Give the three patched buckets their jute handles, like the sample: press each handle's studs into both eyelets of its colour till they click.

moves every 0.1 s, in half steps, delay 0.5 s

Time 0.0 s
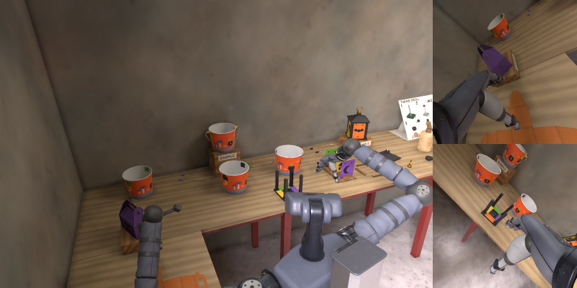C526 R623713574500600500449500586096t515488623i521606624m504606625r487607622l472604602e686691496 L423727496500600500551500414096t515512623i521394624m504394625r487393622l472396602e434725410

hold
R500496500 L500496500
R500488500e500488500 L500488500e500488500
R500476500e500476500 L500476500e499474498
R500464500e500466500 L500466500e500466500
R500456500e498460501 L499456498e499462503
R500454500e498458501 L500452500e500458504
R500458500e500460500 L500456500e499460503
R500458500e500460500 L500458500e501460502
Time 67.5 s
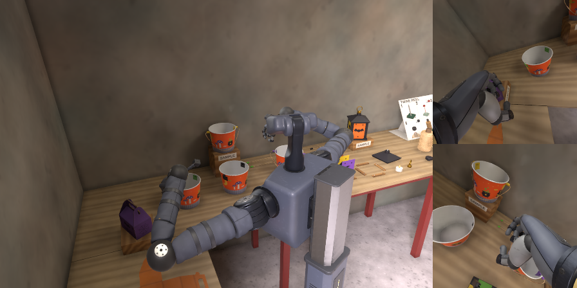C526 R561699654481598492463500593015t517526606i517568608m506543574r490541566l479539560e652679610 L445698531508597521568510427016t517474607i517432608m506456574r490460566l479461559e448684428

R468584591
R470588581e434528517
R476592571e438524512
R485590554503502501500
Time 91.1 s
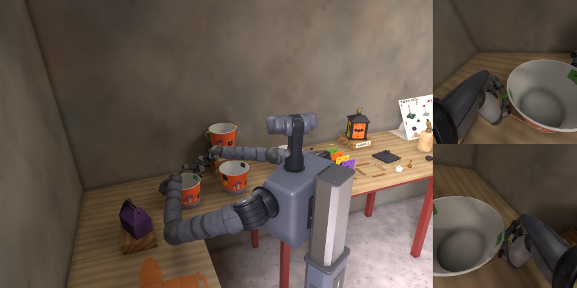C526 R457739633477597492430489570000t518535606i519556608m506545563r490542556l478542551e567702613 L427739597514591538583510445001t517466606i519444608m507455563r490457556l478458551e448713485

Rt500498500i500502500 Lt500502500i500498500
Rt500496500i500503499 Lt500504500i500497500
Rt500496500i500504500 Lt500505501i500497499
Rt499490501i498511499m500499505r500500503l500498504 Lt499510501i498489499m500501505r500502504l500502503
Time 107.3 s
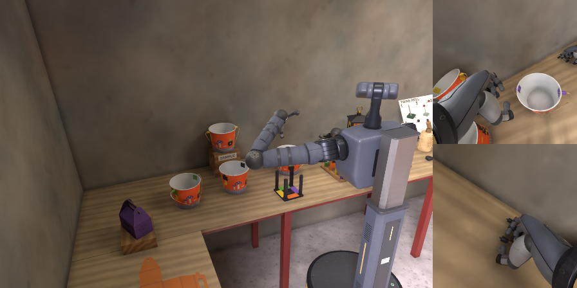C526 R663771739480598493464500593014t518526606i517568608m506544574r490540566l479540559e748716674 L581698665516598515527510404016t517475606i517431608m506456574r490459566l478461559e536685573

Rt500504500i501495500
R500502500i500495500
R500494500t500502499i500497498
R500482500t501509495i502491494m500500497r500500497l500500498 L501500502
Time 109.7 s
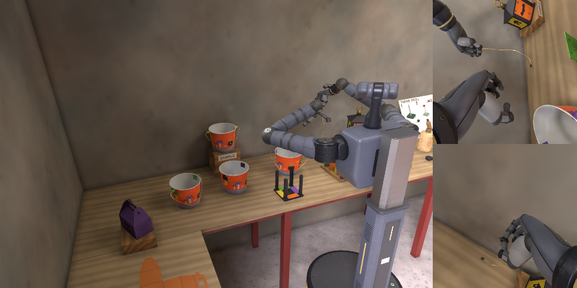C526 R661680743475597507465485592001t518534606i519556608m507545563r490542557l478541551e744677685 L631695698457581540435504424020t517477606i517429608m506456574r490459566l478461559e565683636

R496396505508502502500t502508495i502491495r499501500l500501500 L555514549526534510500
R495418503508500502500 L542522550520528507500
R497446504t501507496i501492496 L526530550513518502500
R501470502 L513538548506510499500
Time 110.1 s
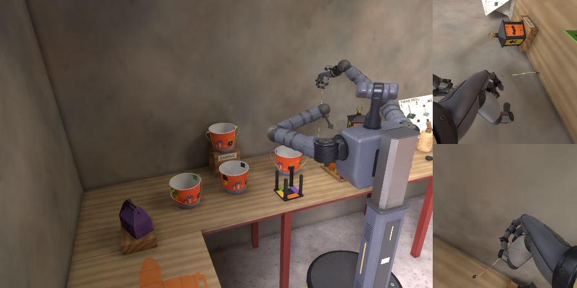C526 R660649745473595513466477591001t518534606i519556608m507545563r490542556l478541551e736659684 L649694710461561570413502450020t517477606i517429608m506456574r490459566l478461559e572683642

R501488502 L504542548503504498500
L502544549
L502544545
L500540541
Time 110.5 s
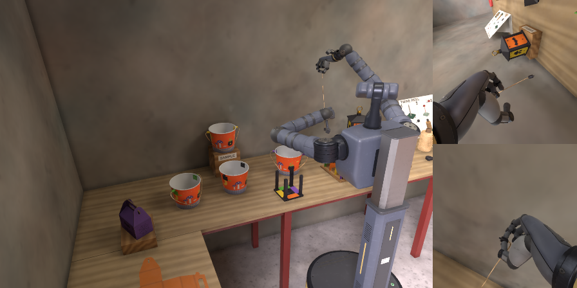C526 R659626746471594519467472590001t519534606i519556608m507545563r490543556l478542551e726644679 L662696721476542588403499474020t517477606i517429608m506456574r490459566l478461559e577687645

L501532534
L501526527
L501516518
L500508509
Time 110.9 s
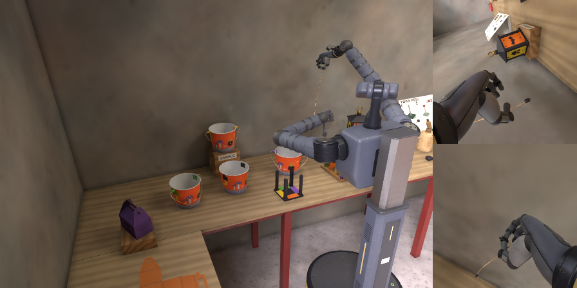C526 R659622746471594519467471590001t519534606i518556608m507545563r489543556l478542551e724641677 L664705732480539590402500479020t517477606i517429608m506456574r490459566l478461559e581693646

L499504503
L500502500
hold
hold
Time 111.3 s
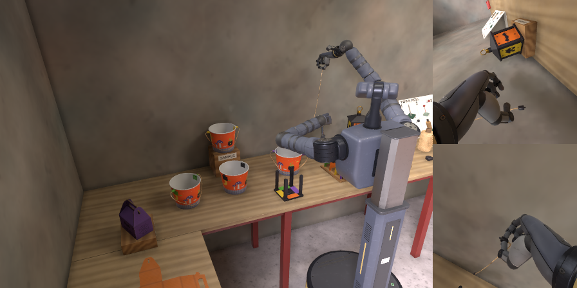C526 R659622746471594519467471590001t519534606i518556608m507545563r489543556l478542551e724641678 L664712740480539590402500479020t517477606i517429608m506456574r490459566l478461559e585696647

hold
hold
hold
R497498502 L498502508
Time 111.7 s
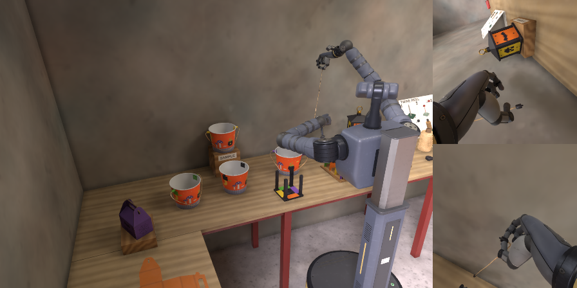C526 R659622746471594519467471590001t519534606i518556608m507545563r489543556l478542551e724641678 L664713741480539590402500479020t517477606i517429608m506456574r490459566l478461559e586697647

R494498506 L494506517
R491500508 L489512529
R490500510 L485516538
R489500513 L485518543501500502500
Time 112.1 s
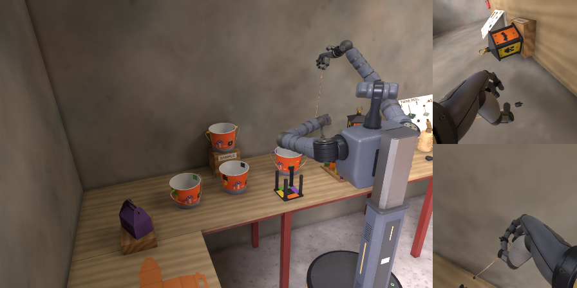C526 R659622746471594519467471590001t519534606i518556608m507545563r489543556l478542551e724641678 L664713741480539590402500479020t517477606i517429608m506456574r490459566l478461559e586697647

R488500511t500507497i502491495 L488516539
R491498508 L491512528
R493498504 L495506516
L498502508
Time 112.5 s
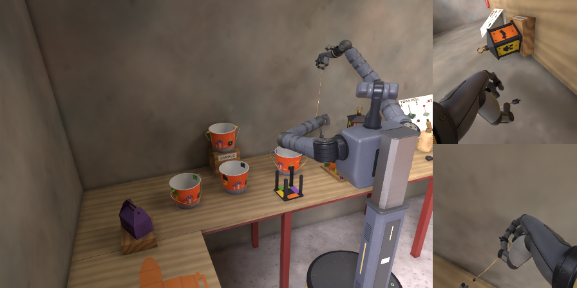C526 R657622747471594519467471590001t519534606i518556608m507545563r489543556l478542551e722640677 L663715745480539590402500478020t517477606i517429608m506456574r490459566l478461559e587696648

hold
hold
hold
hold
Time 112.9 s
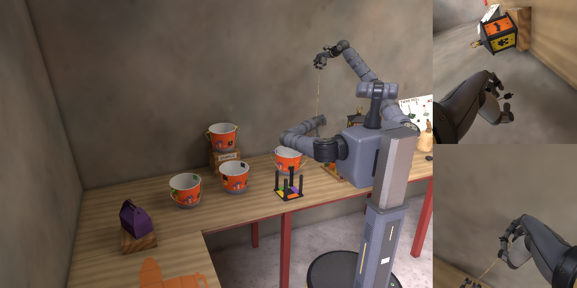C526 R655622750471594519467471590001t518534606i519556608m507545563r489543556l478542551e718638676 L660719753480539590402500479020t517477606i517429608m506456574r490459566l478461559e590695649

hold
L502502499497500499500t501495500i501505500
hold
L503500501i501505500
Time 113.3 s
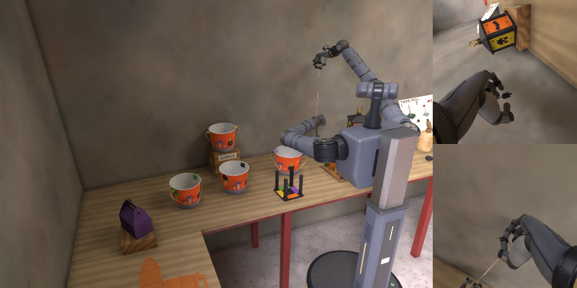C526 R655622750471594520467471590001t518534606i519556608m507545563r489543556l478542551e717638676 L660719754480539590402500478020t517477606i517429608m506456574r490459566l478461559e591695649

L503502501t500498500i500505500
Li500505500
Lt500498500i500505500
Lt500497500i501505500
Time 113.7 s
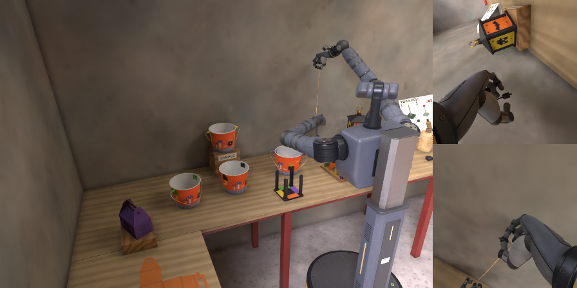C526 R655622750471594519467471590001t518534606i519556608m507545563r489543556l478542551e717638676 L660719754480539590402500478019t517477606i517430608m506456574r490459566l478461559e591695650

Lt500496500i501506500
Lt500496500i501506500
Lt500496500i500506500
Lt500501499i500501499
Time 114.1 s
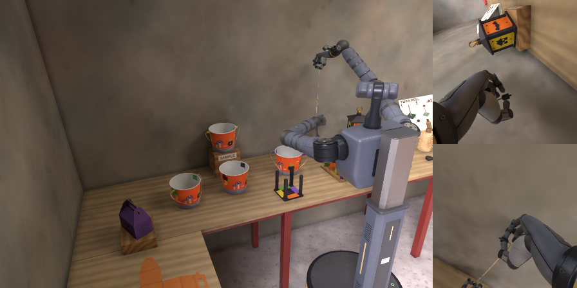C526 R655622750471594519467471590001t518534606i519556608m507545563r489543556l478542551e717638676 L661719754480540590402500478011t517472606i518436608m506456574r490459566l478461559e591695650

Lt501494496i501507495m500500499r500500498l501500499
L499498498t502487493i503513491m500500497r500500497l501500497
R503506496 L496496493497496499500t503482491i504516489
R508514489 L489494485492490498500t502484492m500500497r500500497
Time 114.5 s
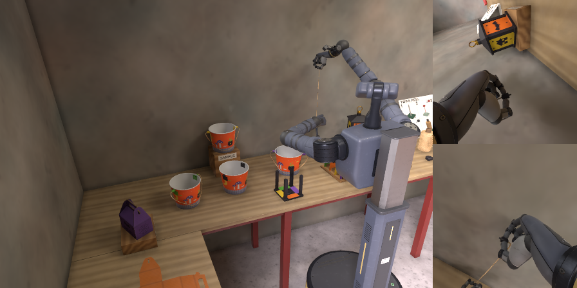C526 R655622750471594519467471590001t518534606i519556608m507545563r489543556l478542551e717638676 L661719754480540590402500478004t517468607i519442609m506456574r490459566l478461559e591695650

R515526482500502500500 L482490471484484493500t502483491i504517489m500500497r500500497l501499497e482490496
R522540474497502499500 L473484460478476489500m500500497
R528554464t501508496i502490494 L463480447472468486500m500500497r500500497
R533562456496502500500t501510495i502489493e576554517 L454476439467462482500m500500497r500499497l500500498
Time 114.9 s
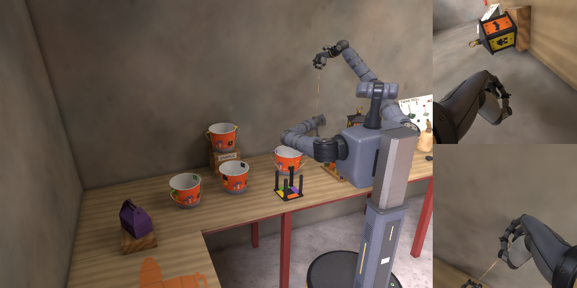C526 R655622750471594519467471590001t518534606i519556608m507545563r489543556l478542551e717638676 L660719754480540590402500479001t518467605i519444607m506457573r490459565l479461558e591695650

R535568453495502498500t501512494i501487492e577552510 L448474433464458477500
R536572450495502498500t502514493i499486491 L447474429465456474500t502483491i504518489m500500497r500499497l500500498
R536572450495502498500t503515492i498485490 L445476430467456470500
R537572452495502498500t504517490i501483488 L445476430470456466500
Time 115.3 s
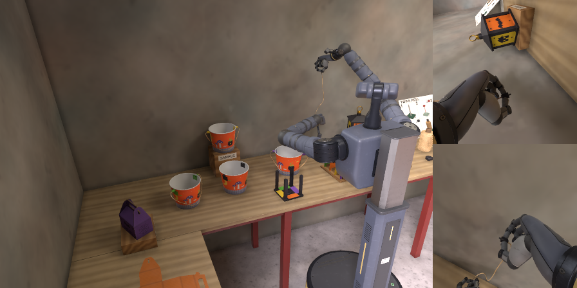C526 R658628746471594519468471590001t518534606i519556608m507545563r489543556l478542551e726645680 L656718748472550582406501467000t518465605i519444608m506456569r490460561l479460555e587693649

R533572452495500498500 L445476430472456466500i504518488m500499498r500499499l500499499
R527572450495500498500 L446476432475458464500e458494473
R520572450495502498500i503483489 L448476433478458462500
R514572451495502498500 L451476433481458458500
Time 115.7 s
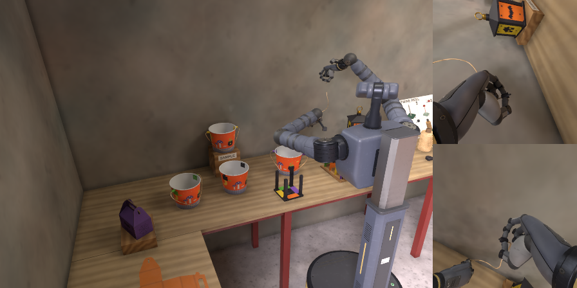C526 R665642736472594518469474591001t516535606i521555608m507545563r489543556l478542551e742657682 L645713733462573556420504440000t518465605i519444608m506456566r490459558l479460553e580691646

R507572450494502497500e534530488 L455478436484458456500
R504574450e532528487 L456478438489456456500
R504574450495502498500e530530488 L458480437493458456500
R502574451495502498500t503515492i503485490 L458480437498460455500
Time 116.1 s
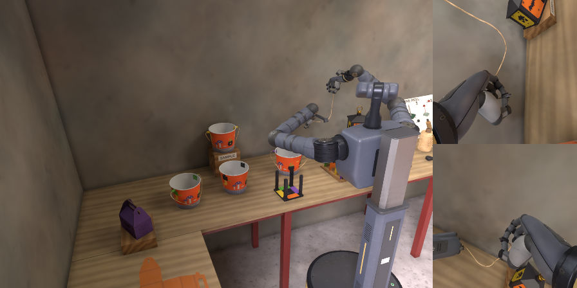C526 R673658726473595515470477593001t517535606i519556607m507545563r489543556l478542551e755668681 L634709717470591528445508417000t517465606i519444608m506456563r490458557l478459551e571690640

R500572452495502498500t503513493i503487491 L458480437501460456500
R501568453t502509496i502490494r500501499l500500499 L461482439503462460500
R501556461496500497500t501507497i501492496 L469486449505470468500
R501544469 L478490460506476474500
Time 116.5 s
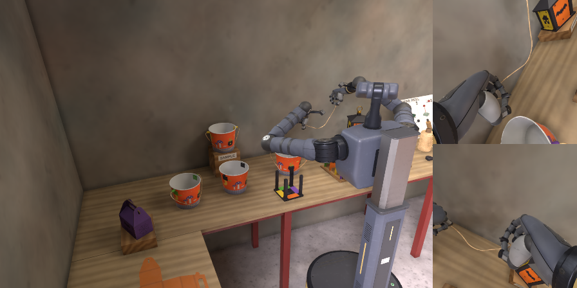C526 R675675715474596513472480594001t518535606i519556608m507545563r489543556l478542551e763676678 L625704702495599512477511403000t517465606i519444608m506455563r490458557l478459551e561693631

R501530481497502499500i501492495 L484494475504484482500
R501516490 L490496487501492490500
R500508496 L497498495
hold
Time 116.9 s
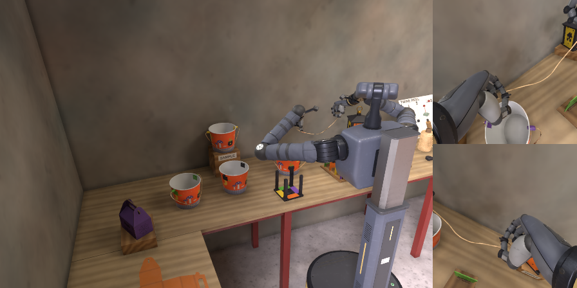C526 R675690704475596510473483595001t518534606i519556608m507545563r489543556l478542551e768683676 L617700688523596516511514402000t517465606i519444608m506455563r490458557l478459551e551698616

L500500500500500500500
hold
R500498500
hold
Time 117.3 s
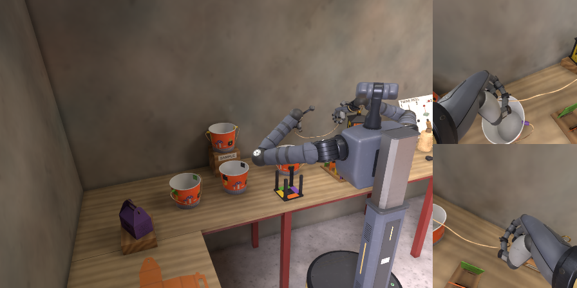C526 R675697699476597509474485595001t518534606i519556608m507545562r490544555l477542550e769686675 L613698682534591523526515405000t517465606i519444608m506455563r490458557l478459551e546700607

hold
hold
B500500505
B500500516
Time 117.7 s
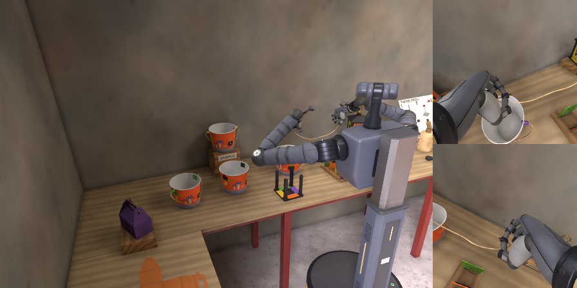C526 R675698699476597509474485595001t518534606i519556608m507545562r490544555l477542550e769686675 L613698682535591523526515405000t517465606i519444608m506455563r490458557l478459551e546701607

B500500530
L496500497 B500500543
B500500554
R496500497 B500500562
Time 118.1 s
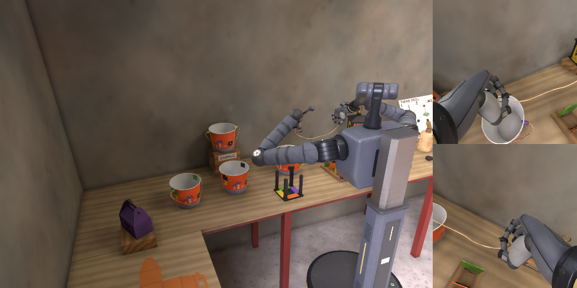C526 R675698699476597509474485595001t518534606i519556608m507545562r490544555l477542550e769686675 L613698682535591523526515405000t517465606i519444608m506455563r490458557l478459551e546701607

R497500499500498500500 L499500498 B500500569
L499500498 B500500573
B500500575
B500500574
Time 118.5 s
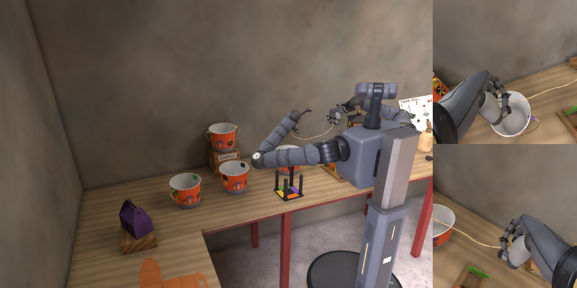C526 R665698699475597507466485593001t518534606i519556608m507545562r490544555l477542550e760686682 L605698676533591526534514407000t517465606i519444608m506455563r490458557l478459551e544700596

B500500571
B500500565
B500500557
B500500547
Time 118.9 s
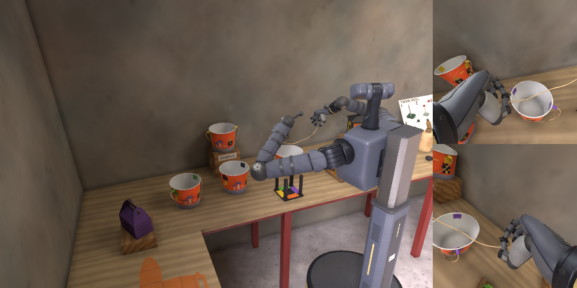C526 R639698693475597501447485584001t518534606i519556608m507545562r490544555l477542550e736686696 L585698659527591532552514416000t517465606i519444608m506455563r490458557l478459551e542700568

B500500536
R503500501 B500500523
L502498503 B500500510
R504500503
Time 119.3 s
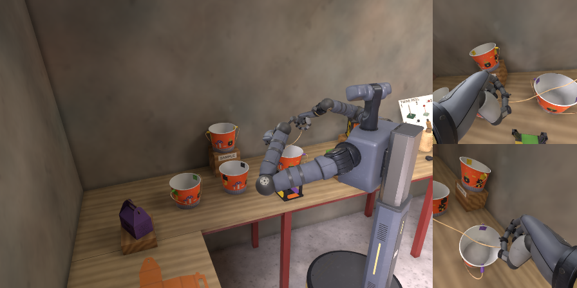C526 R614698682475597496430485570001t518534606i519556608m507545562r490544555l477542550e708686706 L568698637519591537569515429000t517465606i519444608m506455563r490458557l478459551e546700539

L502500503
hold
hold
R500500500500502500500
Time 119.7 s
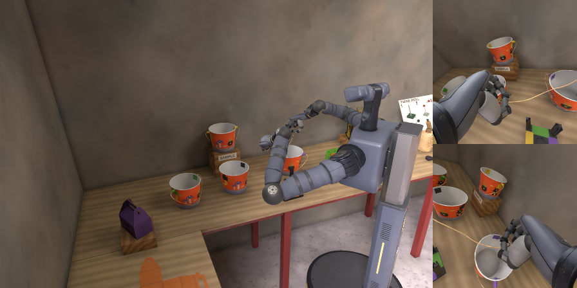C526 R602698674476597493423485562001t518534606i519556608m507545562r490544555l477542550e692686708 L561698624515591539576515437000t517465606i519444608m506455563r490458557l478459551e550701524

R500500500
hold
hold
hold
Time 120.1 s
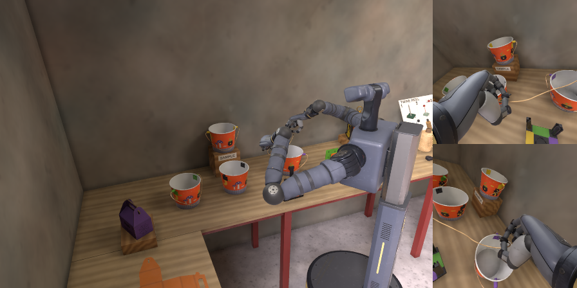C526 R602698674476597493423485562001t518534606i519556608m507545562r490544555l477542550e692686709 L562698624515591539577515437000t517465606i519444608m506455563r490458557l478459551e550701524

hold
R493504495 L493504495
R483508486 L480508488
R467516475500502500500 L462516478500502500500
R453522465501504502500 L448524469501504502500
R435530454501504502500 L431530458501504502500
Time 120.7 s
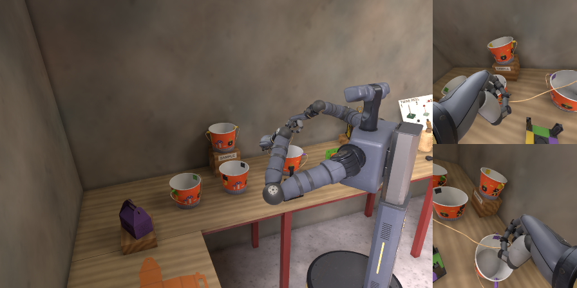C526 R602698674476597493423485562001t518534606i519556608m507545562r490544555l477542550e692686708 L561698624515591539577515437000t517465606i519444608m506455563r490458557l478459551e550701524

R425536444501504502500 L417536450501504502500
R417540439503506501500e399514463 L407540444503504501500
R414542436503506501500t502509495i501491495r500499500l501500501e402514456 L404542444503504501500
R415542438501504502500e410518450 L405542445501504502500
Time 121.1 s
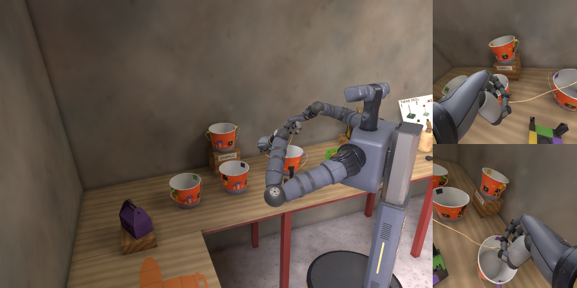C526 R598700672475597493424485563001t518534606i519556608m507545562r490544555l477542550e687687708 L557700622515591539576514437000t517465606i519444608m506455563r490458557l478459551e551701519

R418542443501504502500t502511494i502490494e417514446 L408540451501504502500
R422540459501506502500t501513494i502488493 L415538467
R427536477500504500500t501514492i501486491 L424538483
R433534499497504499500t502516491i499485489 L436536504497498499500
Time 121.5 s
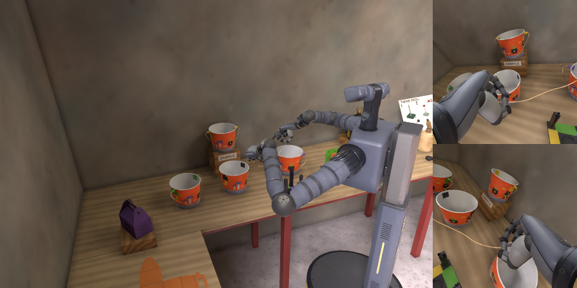C526 R583707660475597495426484565001t518534606i519556608m507545563r490544555l477542550e667691702 L540707612515591539574516435000t517465606i519444608m506455563r490458557l478459551e558700502

R440532515497504499500t503517490i502483488 L444532522
R445530533499504498500i503484489 L451528539497496499500
R448528543498502497500 L456528548496494497500
R449528544496502497500e490498490 L457528549496494497500
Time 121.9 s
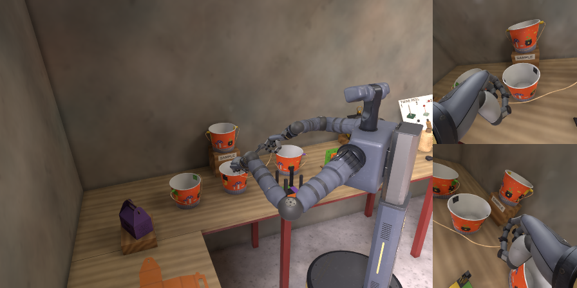C526 R564716648474597497428483568001t519534606i523556608m507545562r490543556l478542551e649694690 L520716601516590540572517433000t517465606i519444608m506455563r490458557l478459551e561698495

R451528543497504499500 L457528549497494499500
R453526543499504498500 L460526548497494499500
R457524538499502498500 L463524544497494499500
R465518531499502498500 L468520536497494499500
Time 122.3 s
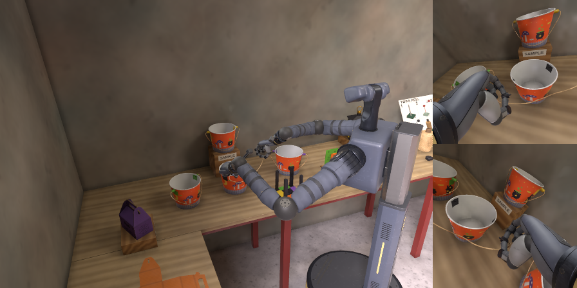C526 R551724650476597497430485570001t519535606i519556608m507545562r490543556l478542551e642696684 L507724605516591539573515434000t517465606i519444608m506455563r490458557l478459551e558704504

R473514525499502498500 L477514529
R481508515t501515492i503485491 L486510519500498500500
R491504508t501511495i502489494r500501499l500500499 L491504509500498500500
Rt500507497i501492496
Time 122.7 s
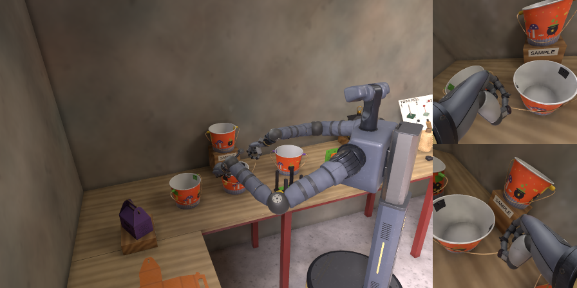C526 R540730659478598495431488572000t519535606i519556608m507545562r490543556l478542551e639696681 L497730616517591537576512436000t517465606i519444608m506455563r490458557l478459551e554708519

L500500500
Ri500492495
Rr500500501l501500501
hold
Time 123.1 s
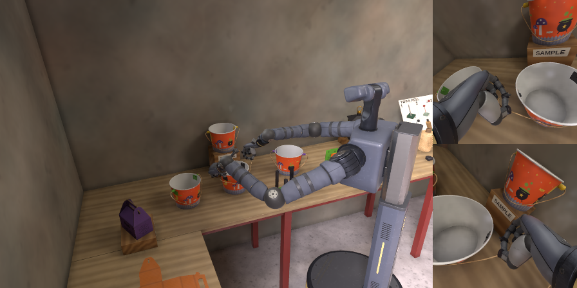C526 R533733665480598495432490573001t519535606i519556608m507545562r490543556l478542551e636697677 L492734622517592536578510438000t517465606i519444608m506455563r490458557l478459551e552709529

hold
R500502500
R500508500 L500508500
R497516499 L500516500
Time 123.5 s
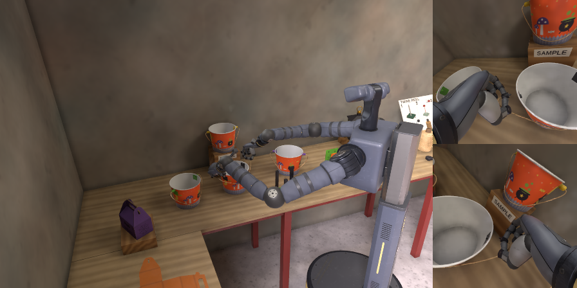C526 R533733665480598495432490573001t518534606i518556608m507545562r490544555l478542550e636697677 L491734623517592536578510438000t517465606i519444608m506455563r490458557l478459551e552709530

R495522496499498498500 L502522503
R494522494501496497500 L503524505
R493516495 L505520509
R492512493 L508512509
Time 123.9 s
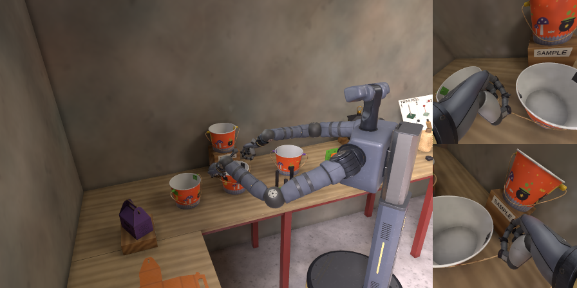C526 R533734665480598495432490573001t518534606i520556608m507545562r490544556l478542551e636697677 L491734623517592536578510438000t517465606i519444608m506455563r490458557l478459551e552709529

R492506491 L509506509
R492502491 L509502509
R492500491 L508500509
R492498493e492492493 L508500509
